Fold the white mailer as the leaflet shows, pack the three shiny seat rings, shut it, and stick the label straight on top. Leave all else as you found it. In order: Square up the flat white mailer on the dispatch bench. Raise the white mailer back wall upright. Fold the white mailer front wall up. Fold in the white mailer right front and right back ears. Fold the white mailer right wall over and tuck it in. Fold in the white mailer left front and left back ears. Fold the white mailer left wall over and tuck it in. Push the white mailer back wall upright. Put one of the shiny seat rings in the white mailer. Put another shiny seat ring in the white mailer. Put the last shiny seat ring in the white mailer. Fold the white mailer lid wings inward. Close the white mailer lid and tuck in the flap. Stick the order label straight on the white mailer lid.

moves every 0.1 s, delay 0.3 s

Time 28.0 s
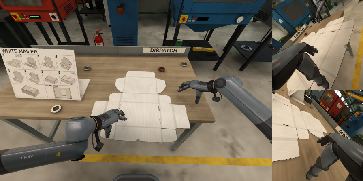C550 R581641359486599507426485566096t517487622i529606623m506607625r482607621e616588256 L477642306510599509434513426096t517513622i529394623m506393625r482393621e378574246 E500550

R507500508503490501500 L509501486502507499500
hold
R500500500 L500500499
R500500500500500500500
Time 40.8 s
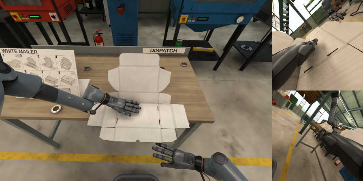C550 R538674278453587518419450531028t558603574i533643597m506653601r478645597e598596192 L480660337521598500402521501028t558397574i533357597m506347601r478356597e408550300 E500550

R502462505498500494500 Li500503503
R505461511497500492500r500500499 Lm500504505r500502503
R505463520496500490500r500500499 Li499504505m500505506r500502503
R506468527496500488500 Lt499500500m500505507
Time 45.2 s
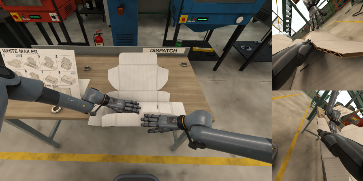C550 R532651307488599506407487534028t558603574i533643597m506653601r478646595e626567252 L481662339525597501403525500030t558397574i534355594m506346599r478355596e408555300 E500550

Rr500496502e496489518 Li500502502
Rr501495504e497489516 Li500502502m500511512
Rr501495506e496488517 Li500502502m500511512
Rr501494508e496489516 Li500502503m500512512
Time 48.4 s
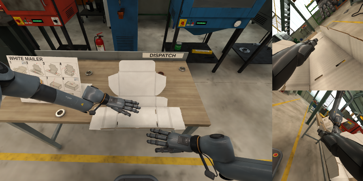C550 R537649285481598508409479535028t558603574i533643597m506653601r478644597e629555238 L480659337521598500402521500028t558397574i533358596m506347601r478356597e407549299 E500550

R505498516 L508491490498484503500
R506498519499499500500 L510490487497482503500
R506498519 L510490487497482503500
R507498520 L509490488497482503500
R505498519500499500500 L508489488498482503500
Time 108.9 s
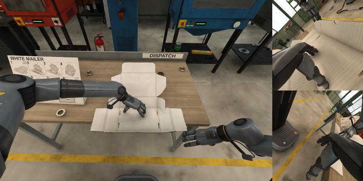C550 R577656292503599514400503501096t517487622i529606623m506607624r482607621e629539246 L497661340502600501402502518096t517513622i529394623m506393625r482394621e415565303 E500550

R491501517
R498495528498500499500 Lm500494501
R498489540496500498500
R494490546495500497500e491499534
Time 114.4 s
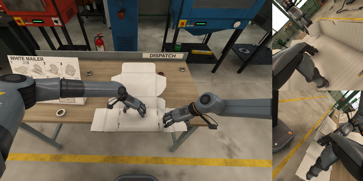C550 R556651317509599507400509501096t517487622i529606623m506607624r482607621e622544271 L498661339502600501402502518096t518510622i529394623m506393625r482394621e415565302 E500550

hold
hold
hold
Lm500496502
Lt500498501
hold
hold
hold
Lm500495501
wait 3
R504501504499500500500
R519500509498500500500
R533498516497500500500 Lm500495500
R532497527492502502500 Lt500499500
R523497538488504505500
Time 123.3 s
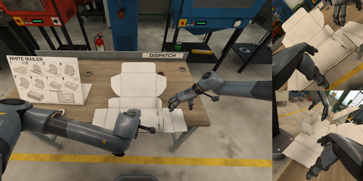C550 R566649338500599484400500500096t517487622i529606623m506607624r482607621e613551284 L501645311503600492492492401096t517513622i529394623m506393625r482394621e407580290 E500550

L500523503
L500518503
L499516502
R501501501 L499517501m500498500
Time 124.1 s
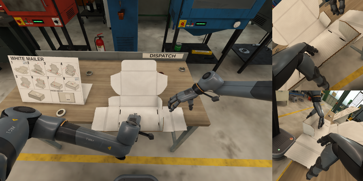C550 R566648339500599485400500500096t517487622i529606623m506607624r482607621e613551285 L502660314503600496492496400096t517515621i529394623m506394623r482394621e410587290 E500550

L499514501i500504500r500505500
L499514501493501500500i500502499
L499514501i500500499
L499515501i500499498m500500502
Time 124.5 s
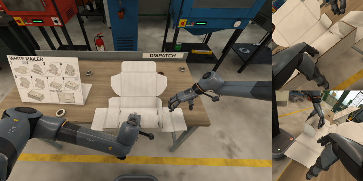C550 R566649339500599485400500500096t517487622i529606623m506607624r482607621e613551284 L502661315503600498492498400095t517513622i528402626m506401622r483400621e411588289 E500550

hold
Li500498498
Lt500495501i500498500m500504502r500503500
Lt500484504i500505502m500507502r501506500
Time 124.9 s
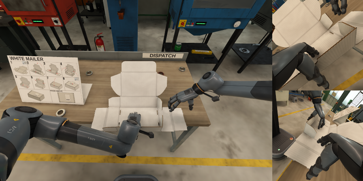C550 R566648339500599485400500500096t517487622i529606623m506607624r482607621e613551285 L502661316503600498492498400092t517513622i528404626m506405622r483403621e411588289 E500550

Lt500473504i499511502m500510502
R502503499 Lt500481503i500508502m500509502
R507507480504500503500 Lt500491501i499508500m500510501r500503500
R513512460508501506500 Lt500502500i500505499m500508501r500505500
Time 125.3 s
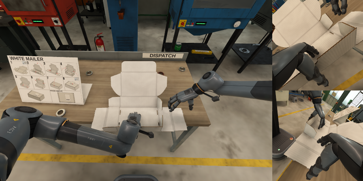C550 R566648339500599485400500500096t517487622i529606623m506607624r482607621e613551284 L502661317503600498492498400078t517500625i528405626m506406623r483408621e411587289 E500550

R519515452510501508500 Lt500506500i500503499m500506501
R523516455509500510500 Lt500507500i500502500
R532519465505500512500 Lt500507499r500502500
R540521477502500515500 L498515496t500505499i500502500
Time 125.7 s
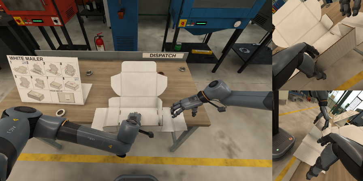C550 R570652327494600492400494500096t517487622i529606623m506607624r482607621e619550276 L502661317504600498492499400068t517492626i528406625m506409623r484412621e411587289 E500550

R545525484501500517500 Lt500504499i500502500
R544529488500500517500 Lm500506502
R535536493499500515500 Lt500503499i500501500
R524541497499500514500e478555516 Lt500503499i500500501
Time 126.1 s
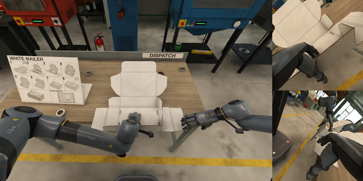C550 R583659314475597500403475500096t517487622i529606623m506607624r482607621e625553262 L502661317504600498491498400078t517501625i528405625m506408622r484414621e411587289 E500550

R504532499500500510500 Lm500505502
R484516502 Lt500502500
R472504503500499501500 Li500499500
R469496502 L498515496
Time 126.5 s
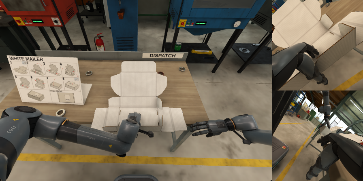C550 R595674310452588500412452500096t517487622i529606623m506607624r482607621e618577265 L502661317503600498492498400081t517505624i528406625m506408623r484414621e410587289 E500550

R477483501 Lt500498501i500501500m500506502
R487469502 Lt500496501i500502500m500507502
R489461502500500498500
R485460502499500496500 Lt500493501i500504500
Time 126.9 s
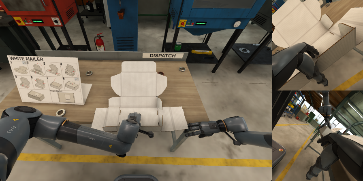C550 R585674310451587500413451499096t517487622i529606623m506607625r482607621e619576266 L502661317503600498491498400083t516506624i528405625m506408623r484414621e411587289 E500550

R482464506500494495500 Lt500492502i500505501m500508502
R482472510500487494500t500501501i500498501m500499500r500498500 Lt500495501i500504500
R486483514500486495500e495490516 Lt500499500i500502500m500508502
R491491517500488497500e492497521 Lt500503500m500507502
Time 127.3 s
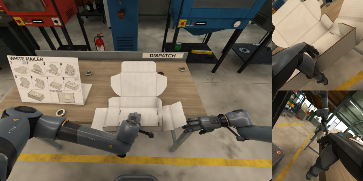C550 R579658310455589500411455499096t517487622i529606623m506606625r482607621e624561261 L502661317503600498491499400080t517503625i528405625m506407623r484414621e411587289 E500550

R493494517500490498500e492502519 Lt500504499i500499500m500506502
R493494517500490498500t500501500i500499500m500499499r500497500 Lt500504499i500499500m500505502
R489491522500493498500t500503501i500498501m500497500
R484488529500498498500t500506501i500499500m500499500 Lt500502500
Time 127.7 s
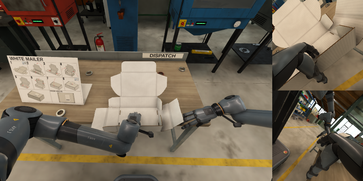C550 R574651315462592493410461481096t517489622i529604624m506605625r482605621e623556266 L502661317503600498491498400077t517502625i528407625m506409623r484414621e411587289 E500550

R478486529499507498500t500504501i500498500r500496500 Lt500502500i500499500
R473486523499515499500t500507502i500499500m500499500r500496500
R470485511500519499500t500514502i500494501m500495500r500496500
R468484501501518499500t500521502i499491502m500494500
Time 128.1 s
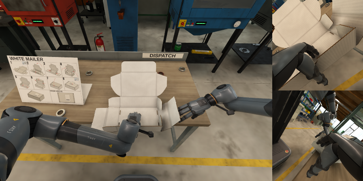C550 R569646325465593491410464475093t517493623i529601625m506603625r483601621e620556274 L502661317503600498491498400082t516506624i528407625m506408623r484414621e411587289 E500550

R469482498501512498500t500522501i499489502m500494500
R472482499500505496500t501520499i499489501m500495500r500498500 Lm500505502
R471490502500501496500t501513498i500492500m500496500r500497500 Li500499500
R470501502500499496500t501510497i500492499m500495500r500495500
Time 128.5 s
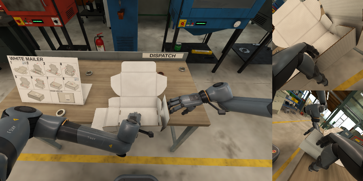C550 R555639328466594499406466498070t517509626i528594626m506596625r483597621e622552270 L502661317503600498491498400082t516506624i528406625m506408623r484414621e411587289 E500550

R471510502500499496500t499489499i500498498m500488500r501487500
R473515502500500496500i500499498m500488499
R482512502500500497500t499487500m500491499
Rm500498500 Lt500501500
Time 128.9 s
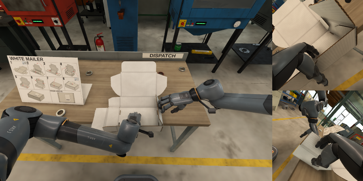C550 R543636328472596500404472500043t518526624i527582627m506589625r483593621e621549272 L502661317503600498491498400082t516506624i528406625m506408623r484414621e411587289 E500550

R499503502m500502501
Ri500505500
Ri501506500m500502500 Lt500498500
Ri501507500m500502500 L498514496t500497501i500500501m500506502
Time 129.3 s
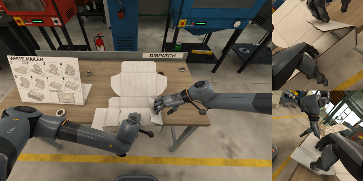C550 R537639328476597500403476499050t517512624i526578624m506579624r484583621e619551276 L502661317503600498491498400083t516507624i528406625m506408623r484414621e411587289 E500550

L497501496493503502500t500499500i500498500m500502502r500497501e499492505
Ri501507500m500502500 L497483496493505504500t500504499i500496500m500496502r499488501e496483509
L498464497495504503500t500507498i501490499m500488501r498483500e494478510
Re499496502 L499450498498502501500t501500500i501495500m500502500r500495500e492476509
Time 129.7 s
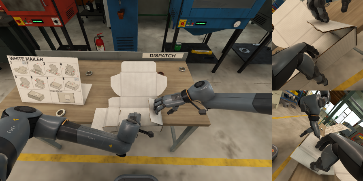C550 R537640328475597500403475499052t517512624i527580624m506581625r484583621e618552276 L502661317503600497491497400082t516505624i528406625m506407623r484414621e411587289 E500550

Ri500500501m500499500 L499454510499500500500t500491501i499509500m500511500r501509499e494477508
Ri500499501m500499500 L497464529501498500500t500486501i499512501m500511500r501510499e497479508
L496470541501497500500t500488500i499508499m500510500r501509499e499479508
Ri500497500 L497472544501498500500t500491500i500506499m500511500r501510500e500481508
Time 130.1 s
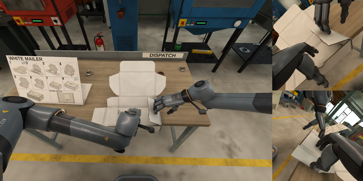C550 R537639328475597500403475499056t517512624i527586624m506583625r484583621e618551276 L501645315499600493487493401090t517508623i529399625m506404625r483402622e408579292 E500550

Ri500497500 L498472544502498500500t500491499i499508499m500512499r501512500e501481508
Ri500496500 L498472542502498500500t500490500i499510500m500505500r501511500e503482508
L499471542t500491500i499511500m500503500r500505500e505484508
Ri500497500 L500472542501499500500t500499500i500501500m500502500r500503500e507484509
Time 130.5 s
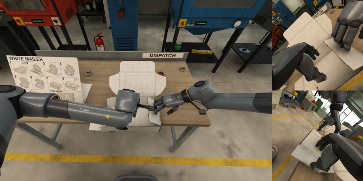C550 R537639328475597500403475499055t517512624i527585625m506582625r484583621e618550276 L499632332499600494490494401062t517494624i527412625m506419625r484416621e407570295 E500550

R501502500 L501472543t500492499i500505499m500505499e508483509
L500471543502500500500t500499500i500503500m500501500e510484509
L500471543t500498500i500502500m500501500e512486509
L500472542t501489498i499507499m500502499e512487508
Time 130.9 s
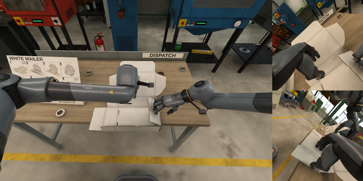C550 R537639328475597500403475499054t517512624i527582625m506582625r484583621e618550276 L499620350499600496492496400046t517486624i526421625m506424625r485424621e410563299 E500550

L500473542501499499500t500499500i500501500m500499500e515487509
L500475543e517488509
L499482544502499500500e521491510
L499490544
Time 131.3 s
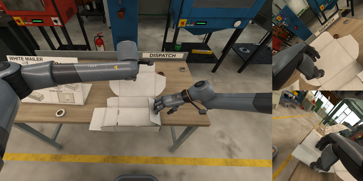C550 R537640328475597500403475499053t517512624i527581625m506582625r484583621e618550276 L499607369499600497492497400035t517478623i526426624m506427624r485425621e415556303 E500550

L499502545
Ri500501500 L500513545
R500502500 L500523531
L500531512t500498500i500502500m500501500r500502500
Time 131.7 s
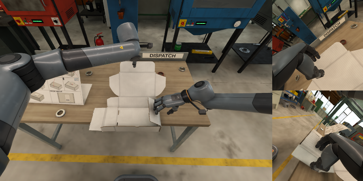C550 R537640328475597500403475499053t517512624i527581625m506582625r484583621e618551276 L499601388500600498493498400040t517481624i526425625m506425624r485425621e423553307 E500550

L499530501t500495500i500505500m500505500r500505500
L499521498
L499511497t500495500i500505500m500505500r500505500
Ri500502500 L500504496t500496500i500505500m500505500r500505500
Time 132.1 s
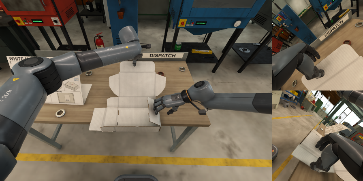C550 R537640328475597500403475499054t517512624i527582625m506582625r484583621e618551276 L499611398500600498493498400039t517481624i526426625m506426624r485426621e433557309 E500550

L500500494t500496500i500505500m500505500r500505500e494495500
L500498492t500496500i500505500m500505500r500505500e492495499
L499496492t500496500i500505500m500505500r500505500
L499495494501500500500t500496500i500505500m500505500r500505500
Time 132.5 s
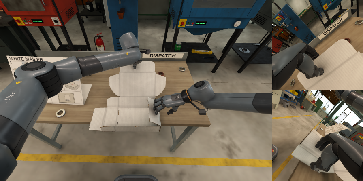C550 R537640328475597500403475499054t517512624i527581625m506582625r484583621e618551276 L499615397500600499493499400027t517475624i525432625m506432624r486432621e432560309 E500550

L500494493t500495500i499505500m500505500r500505500
L500492490501500500500t500495500i499505500m500505500r500505500
L500488484502500500500t500495500i499506500m500505500r500505500
L500485478503500500500t500500499i500501500m500505500r500505500
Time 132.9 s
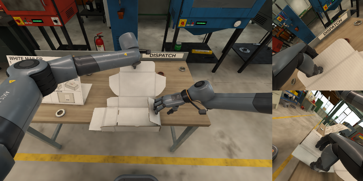C550 R537640328475597500403475499054t517512624i527582625m506582625r484583621e618550276 L499613394500600500493500400016t517471624i525438625m506438625r486438621e429558308 E500550

L500482470503500500500m500505500r500505500
L500481463503500499500m500505500r500505500
L499481460504500499500t501492498i499506498m500501499e476492491
L499484459504500500500t502481495i499512496m500503498
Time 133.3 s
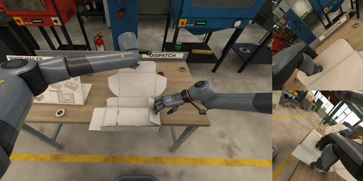C550 R537640328475597500403475499054t517512624i527582625m506582625r484583621e618550276 L499607386500600503493503400009t517468624i525442625m506444625r487444621e424557307 E500550

L500487457504500500500t503472489i499517493m500505496
L501490456504500500500t503476490r500505498
R501501500 L500493461503500500500i499514494m500507496r501506497
L500496467502500500500t503479491e492499495
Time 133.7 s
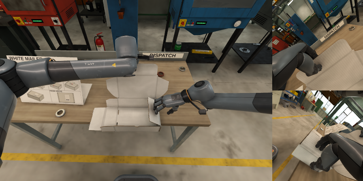C550 R537640328475597500403475499054t517512624i527582625m506582625r484583621e618550276 L499600369501600510493510401000t517462622i524446624m506447624r487447621e414554303 E500550

L500498475502500500500e495496497
L501499482m500506497e497500498
L501500490e498500499
hold
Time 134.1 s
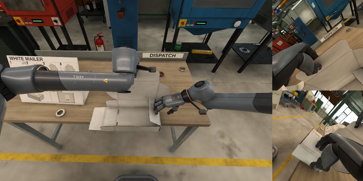C550 R537640328475597500403475499054t517512624i527582625m506582625r484583621e618551276 L499597353501599515493515401000t517461622i524447623m506448623r487448621e408554299 E500550

R500501500
hold
R499501500t500502500i500499500m500498500r500498500
R487507499500501499500t500503500i500498500m500499500r500497500
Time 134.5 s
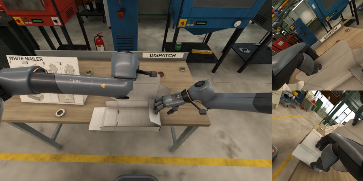C550 R537639328475597500403475499054t517512624i527582625m506582625r484583621e618550276 L499597350501599516493516402000t517461622i524447623m506448623r487449621e407554299 E500550

R472513499500502499500t500509500i500495500m500497500r500497500
R472516499499501497500t501514499i500494500m500496500 L499500500
R484516500499500493500t501511499m500497500r500498500
R494513501500500490500t500497500i500500501m500500501r500498500 Lt504477490r500504498
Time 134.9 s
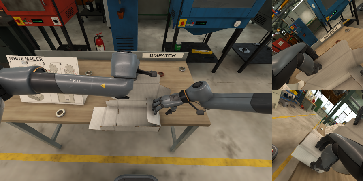C550 R534641328476597500403476500049t517513624i527579624m506579624r484581621e617551277 L499597350501599516493516401000t517462622i524448623m506448623r487449621e406554299 E500550

R497512500501500489500t499497500i500501500m500499500
R499512500500500488500t499496500m500499500r500497500
R502512500500500488500t499500500i500497499r500499500
R504512500500500489500t500503500r501494500
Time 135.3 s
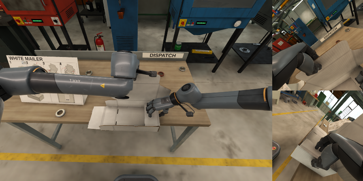C550 R528647327486599500401486501040t517519623i526576625m506577624r485578621e613552284 L499597350501599516493516401000t517462622i524448623m506448623r487449621e407554299 E500550

R506512500500500490500t501507499i500496500m500499500r501494500 L501500500
R506511499500500490500
R506509500500500490500t501505499i500497500m500498500r500497500
R505507500500500493500t500503500i500497500m500498500r500499500
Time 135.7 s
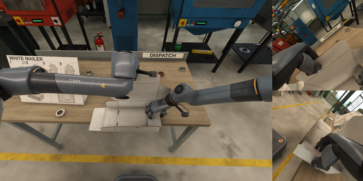C550 R529652327503600500400503501040t516519623i526574624m506576624r485575621e607547291 L499597350501599516493516401000t517461622i524447623m506448623r487449621e407554299 E500550

R505506500t500503500i500497500m500498500 Lt503480492i499511495m500504498r500503499
R505506499i500497500m500498500 Lt501492497i500505498m500502499r500501500
R506504499t500502500i500497500m500498500 L500500500t500501500i500499500m500499500r500499500
Rt500502500i500497500m500498500 Lt500501500m500499500r500499500
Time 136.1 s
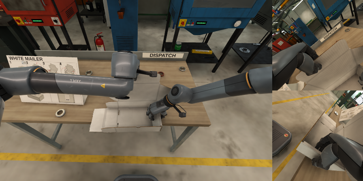C550 R532655327514599500401514501031t517525623i526572624m506574624r485571621e601542296 L499597350501599516493516401000t517461622i524447623m506448623r487449620e407554299 E500550

R502502500t500502500i500497500m500498500 Lt500502500i500499500m500498500r500497500
R501501500499500505500t500502500i500497500m500498500 Lt499502500i500499500m500497500r500497500
R501499500500500510500t500502500i500497499m500498500 L498500500t499504500i500496500m500495500r499494500
R503498500500500513500t500505499i500496499m500497500 L487499500499502500500t499511501i501488500m500488501r499485500
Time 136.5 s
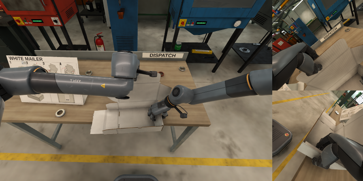C550 R534657327514599500401514501027t517527623i526570625m506572624r485571621e601543295 L499597350501599516493516401001t518463622i524445624m506447623r487448621e407554299 E500550

R504497500500500514500t500506499r500499500 L471498501498505501500t500516501i502484501m500485501r498481500
R503497500500500514500t501507498i500496499 L460497501498506501500t500519501i502482501m500482501r498479500
R501496500501500514500t501508498i500495499m500497499 L457497501498507500500t500520500i502481500m500482500r499486501
R501496500501500513500t501508498i500494499m500497499r500499500 L458499501497507500500t500520500i502480500m500480500r499485501e469483466
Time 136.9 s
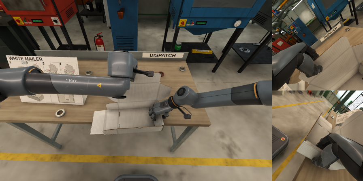C550 R533656327499600499400499501025t517528623i525568624m506570624r485571621e607550289 L495597350501599515491515401016t517470623i525438624m506438624r486438621e404553297 E500550

R502497500500500511500t501508498m500496499 L459501502497507500500t500517500i502480500m500479500r498483501
R502498500500501509500t501509498i499493499r500498500 L463507501498509501500t500518500i502482500m500480500r498481500
R502498501500501507500t501510498i499492498m500496499 L464513501498511501500t500516499i502484499m500481500r498483499
R501497500t501511497 L465518501499513500500t500511498m500488500
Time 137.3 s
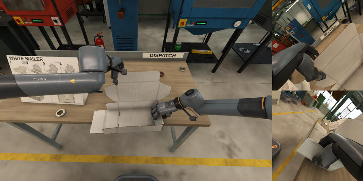C550 R534655327480598500402480501021t517530622i525567624m506569624r485570621e614559281 L478596350502599511481511402063t517494624i527414625m506415624r484417622e390548284 E500550

Rt501512497i499491498m500495499r500498499 L465521501499514500500r499492499
R497502499500500494500t501513496i499490497r500497499 L466523501499514500500r500495500
R496505500500500486500t501514496i499489497m500495498 L466524501500514500500i500499500
R496506501500500482500t502516495i499489497m500494498r500499500 L466525501500514500500
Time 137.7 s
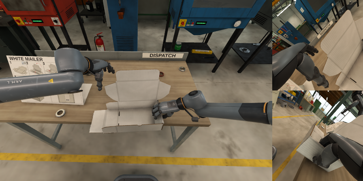C550 R534654327472596500404472501019t517532622i525567624m506568624r485569621e616562278 L462602351503600508464509407096t517511622i529395624m506394625r482398621e381544270 E500550

R497507501500500481500t502518495 L467524501499514501500
R498505500500500487500t503520493i499490497 L478516501499509501500
Rt503522492r500499500 L492506501500504500500
hold
